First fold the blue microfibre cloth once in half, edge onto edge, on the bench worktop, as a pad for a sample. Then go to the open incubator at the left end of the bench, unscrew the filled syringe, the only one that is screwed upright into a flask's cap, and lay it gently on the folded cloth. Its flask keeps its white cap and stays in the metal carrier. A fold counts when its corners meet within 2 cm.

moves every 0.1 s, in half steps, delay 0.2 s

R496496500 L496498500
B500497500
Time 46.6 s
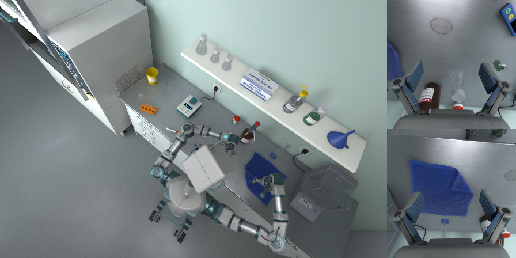C563 R650815308500600500415500552096e644775229 L596830372499600500415499553096e521792394

B501490499
B501480497
B502469495
B502459494
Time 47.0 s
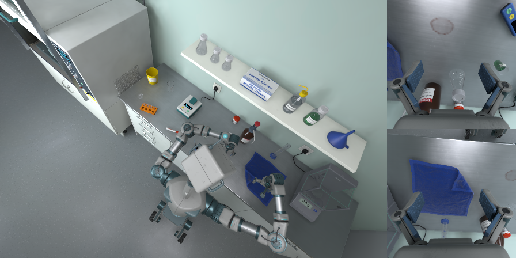C563 R651814307500600500415500552096e645775229 L597830371499600500415500553096e522792393

B503451493
B503444492
R505500492 L504496494 B503439491
B503436491
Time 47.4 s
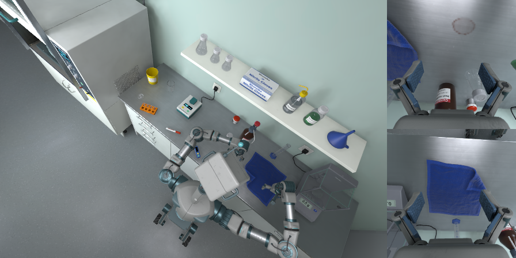C563 R668814296500600500416500554096e658776218 L615830360499600500416500554096e540792385

B504433490
B504431490
B504432490
B503435490
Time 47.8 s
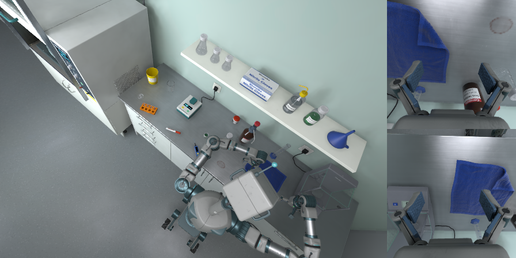C563 R694814277500600500417500556096e681776201 L643830344499600500418499557096e566792371

B503438491
B503443492
B503450492
B502457493
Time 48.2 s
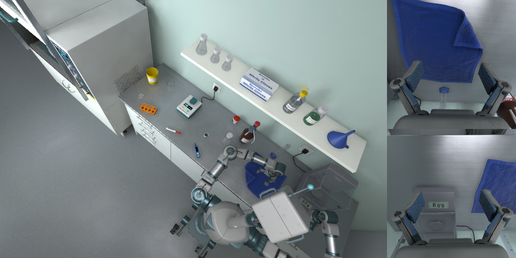C563 R719815258499600501419499559096e703776183 L669830326499600500419499559096e593792356

B502466495
B502476497
B501486498
hold
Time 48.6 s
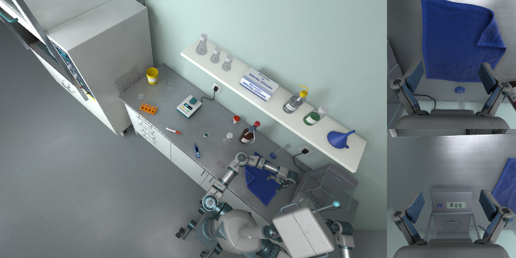C563 R734815246499600501420499560096e719774170 L686830315499600500420499561096e612792346

hold
hold
hold
hold
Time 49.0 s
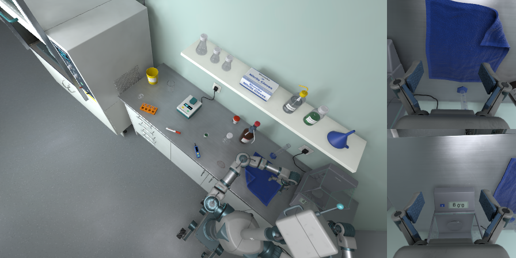C563 R734814246500600500420500560096e720774169 L686830315499600500421499561096e613793345

hold
hold
hold
hold
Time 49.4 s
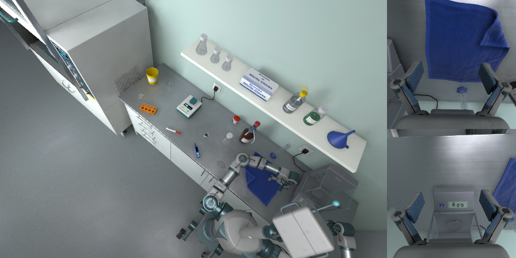C563 R734814245500600501420499560096e720775168 L687830314499600500421499561096e614792344

hold
R485502507500508500497 L492500503500500500497
R477510514500518500491 L487506507500502500491
R468516522502526500500 L483510511498502498500
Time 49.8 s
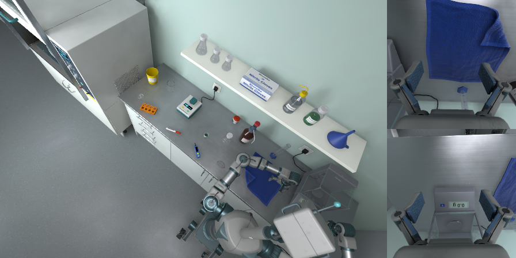C563 R734815246500600501421499561096e720775168 L687830314499600500421499561096e614792344

R462520527502532500494 L481512515498502498494
R458522529502536500500 L479512514500502498500
R458524529502536500493 L477514514500504498494
R456526531502536500500 L479514514
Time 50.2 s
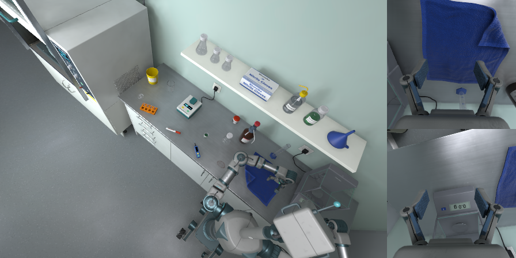C563 R728819251500600501435499576082e719772170 L684833317500600500421500562081e611794347

R456526531502538500494 L479514516498504500494
R456526531502538500500 L479514514
R458524531504538500493 L479514514498502498493
R458524531504538500500 L479516514500502498500
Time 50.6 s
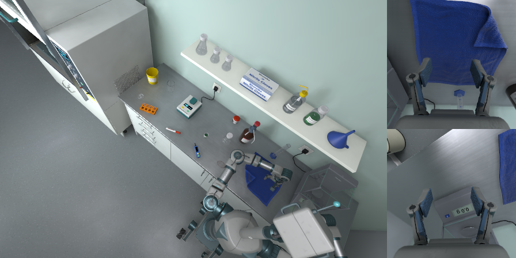C563 R718826258501600502462499592070e716763178 L679837321501600499423501564070e606798352

R456524531502538500494 L479516516500504498494
R456524531502538500500 L479514516
R456526531504538500494e505488544 L479514514498504500494
R458524531504536500500e521506544 L479514514
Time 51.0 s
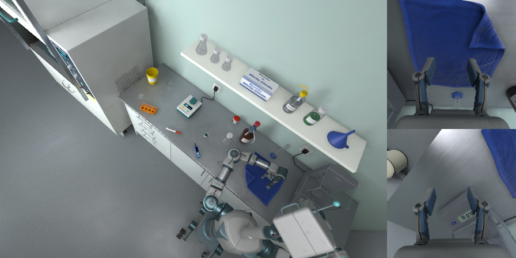C563 R709832265501600502489498599058e713755187 L675841324502600498425502566058e601800355

R458526531504538500494e524512548 L481514515498502498493
R458526531502538502500e520510552 L481514515500504498500
R458526531502538502494e520510554 L479514514500504498495
R458526531502538500500e520512558 L477516514
